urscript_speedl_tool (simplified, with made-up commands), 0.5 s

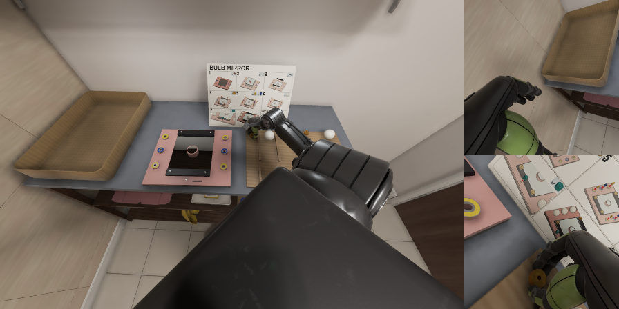R 104 596 538, -1 100 0, -34 0 94, 20, tips 15 28 124, 24 63 125, 6 64 125, -10 40 60, -21 39 54. L -488 169 41, 0 100 0, 70 0 -72, 96, tips 15 12 123, 21 -106 124, 4 -106 125, -13 -107 122, -28 -104 102. Base. Head -44 55. Camera 619, 0 82 57, 100 0 0

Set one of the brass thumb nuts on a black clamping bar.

right: speedl(in_tool([0.086, 0.038, -0.067, -0.01, 0.00, -0.37]), a=5)
right: rq_move(240)
right: set_thumb([0.000, 0.000, 0.000])
right: set_index([0.000, 0.000, 0.000])
right: set_middle([0.000, 0.000, 0.000])
right: set_ring([-0.001, 0.002, -0.005])
right: set_little([-0.001, 0.002, -0.003])
left: speedl(in_tool([0.000, 0.000, 0.000, 0.00, 0.00, 0.00]), a=5)
left: rq_move(0)
left: set_thumb([0.000, 0.000, 0.000])
left: set_index([0.000, 0.000, 0.000])
left: set_middle([0.000, 0.000, 0.000])
left: set_ring([0.000, 0.000, 0.000])
left: set_little([0.000, 0.000, 0.000])
set_base([0.000, 0.000, 0.000])
set_head([0.00, 0.00])
